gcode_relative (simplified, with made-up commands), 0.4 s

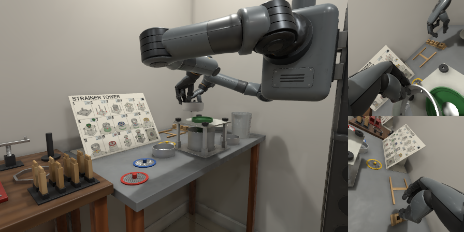R 636 -319 158, -1 -1 -100, 73 69 -2, 24, tips 17 27 124, 25 67 125, 6 66 124, -13 40 67. L 507 -28 225, -1 3 -100, -98 18 2, 0, tips 16 -40 123, 24 -52 125, 6 -52 124, -13 -42 57. Base. Camera -35 775 312, 60 -79 -15, -80 -61 0

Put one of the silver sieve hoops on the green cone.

T1 G91 G1 X0.0 Y0.0 Z0.0 A0.0 B0.0 C0.0 S23.7
T2 G91 G1 X-13.6 Y-30.7 Z-4.8 A-0.2 B-0.5 C6.0 S0.0
